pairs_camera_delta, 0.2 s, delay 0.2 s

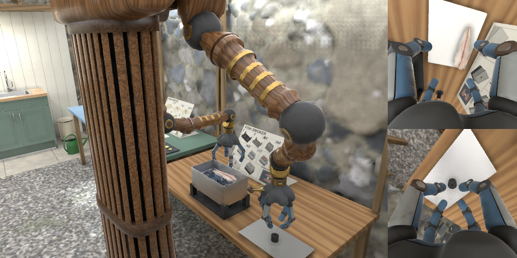R 342 384 1175, 4 95 32, 80 -22 56, 49, tips 0 -35 179, 35 0 179, 0 34 179, -34 0 179. L 210 189 1722, 3 95 31, -5 -31 95, 135, tips 0 79 179, 75 0 179, 0 -75 179, -76 0 179. Base. Camera 862, -4 -95 -32

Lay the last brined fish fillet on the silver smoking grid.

R: position x=+0 y=+0 z=+0 thumb thumb_x=+0 thumb_y=+0 thumb_z=+0 index index_x=+0 index_y=+0 index_z=+0 middle middle_x=+0 middle_y=+0 middle_z=+0 ring ring_x=+0 ring_y=+0 ring_z=+0 | L: position x=+5 y=+21 z=+28 rotation rx=+0.7 ry=+3.1 rz=+0.4 grip=+5 thumb thumb_x=+0 thumb_y=+1 thumb_z=+0 index index_x=+4 index_y=+0 index_z=+0 middle middle_x=+0 middle_y=-4 middle_z=+0 ring ring_x=-3 ring_y=+0 ring_z=+0 | base forward=+0 left=+0 turn_left=+0.0
